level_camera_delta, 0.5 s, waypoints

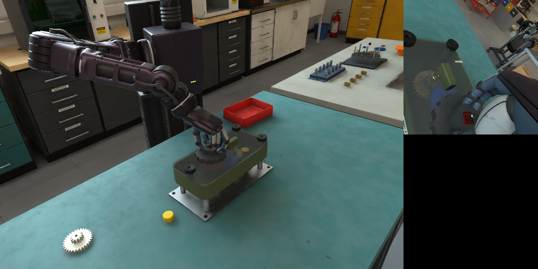R -2 392 601, 0 100 0, 98 0 -21, 32, tips 13 16 105, 20 60 106, 6 60 105, -8 34 55, -18 33 50. Camera 518, -3 51 86, 100 6 0

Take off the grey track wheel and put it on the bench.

R500462499500502500484t501507499i499496499m500498500r500500497l501500498
